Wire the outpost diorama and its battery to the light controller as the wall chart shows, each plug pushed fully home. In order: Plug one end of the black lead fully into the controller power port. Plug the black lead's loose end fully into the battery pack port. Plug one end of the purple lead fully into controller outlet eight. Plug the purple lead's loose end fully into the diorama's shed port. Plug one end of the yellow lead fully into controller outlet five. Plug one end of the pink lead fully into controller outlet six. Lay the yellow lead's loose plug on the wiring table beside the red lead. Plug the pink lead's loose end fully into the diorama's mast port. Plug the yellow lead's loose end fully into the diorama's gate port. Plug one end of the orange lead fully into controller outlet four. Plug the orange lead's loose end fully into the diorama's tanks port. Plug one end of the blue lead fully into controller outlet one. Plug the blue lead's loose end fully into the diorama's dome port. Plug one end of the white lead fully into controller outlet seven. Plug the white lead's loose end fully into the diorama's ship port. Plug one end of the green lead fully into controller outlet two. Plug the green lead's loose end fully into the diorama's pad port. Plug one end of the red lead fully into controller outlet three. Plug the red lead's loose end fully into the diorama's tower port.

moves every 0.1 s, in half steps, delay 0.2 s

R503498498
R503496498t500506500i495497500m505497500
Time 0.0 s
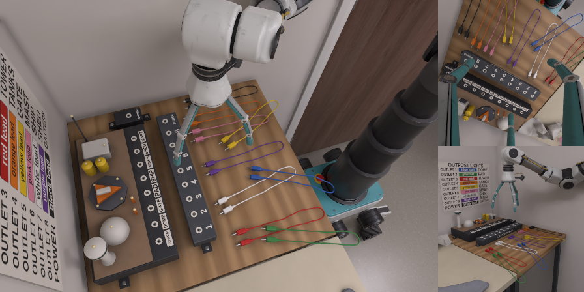C559 R503646351500600500531500405175t500404700i583548700m417548700e550606423

R503492498t500512500i490494500m510494500e493490507
Rt500512500i490494500m510494500e491488508
Rt500511500i491495500m509495500
Rt500511500i490495500m510495500
Rt500511500i490495500m510495500
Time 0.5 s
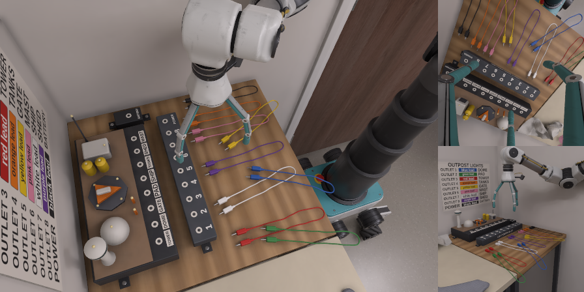C559 R503646350500600500532500405157t500415700i574542700m426542700e550605423

Rt500511500i491495500m509495500
Rt500511500i491494500m509494500
Rt500511500i491494500m509494500
Rt500511500i490494500m510494500
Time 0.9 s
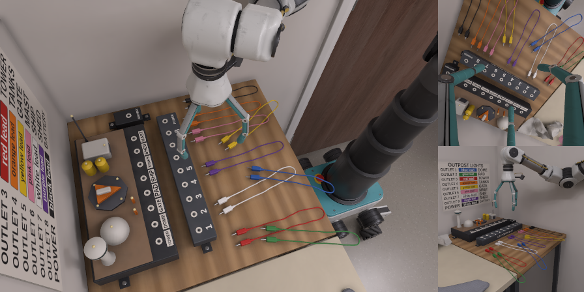C559 R503646350500600500532500405130t500429700i562536700m438536700e549605424

R504496499t500511500i490494500m510494500
Rt500511500i490494500m510494500
R504496499t500511500i490494500m510494500
Rt500512500i490494500m510494500
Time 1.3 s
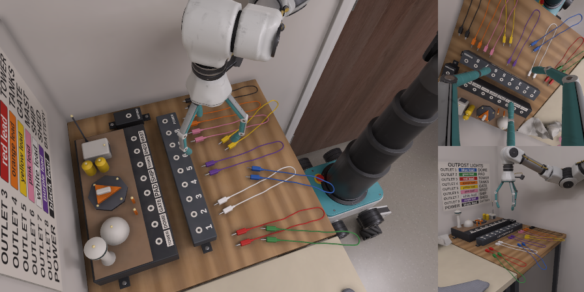C559 R503646351500600500532500405102t500444700i550529700m450529700e549605424

Rt500512500i490494500m510494500
Rt500512500i489494500m511494500
Rt500512500i489494500m511494500
R503500498t500513500i489494500m511494500
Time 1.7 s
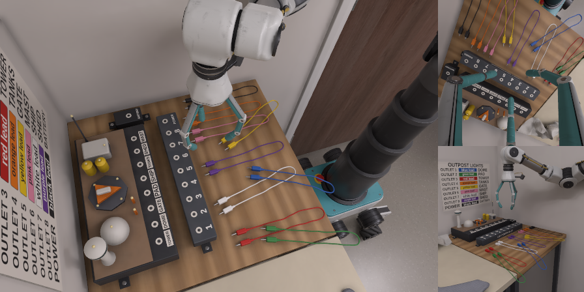C559 R504645351500600500532500405072t500459700i538521700m462521700e549605424

R503512498t500513500i489494500m511494500e497510502
R503530498t500513500i489494500m511494500e497528502
R503548501t500506500i490494500m510494500e496544505
R502556499t500504500i495497500m505497500e498552504
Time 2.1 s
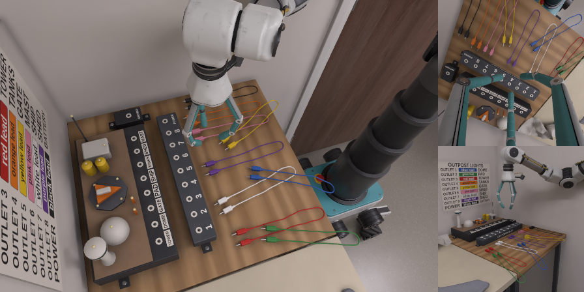C559 R504646350500600500532500405040t500475700i524514700m476514700e549605424

R502558499t500504499i497498499m503498499e498552504
R502552499t500501500i499499500m501499500e497550502
R503542501e495546503
R501526502t500499500e494536502
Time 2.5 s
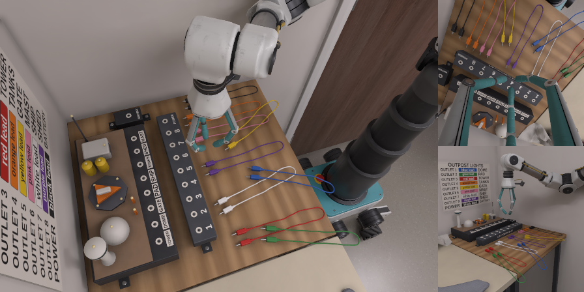C559 R504656350500600500532500405021t500484700i515509700m485509700e549614424

hold
hold
hold
hold
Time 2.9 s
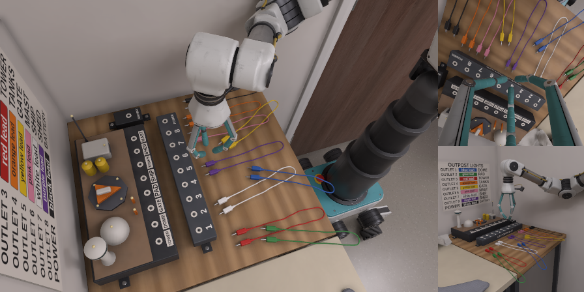C559 R504662350500600500532500405020t500484700i514508700m486508700e548621425

B500503500
B499511500
B498523500
B497535499
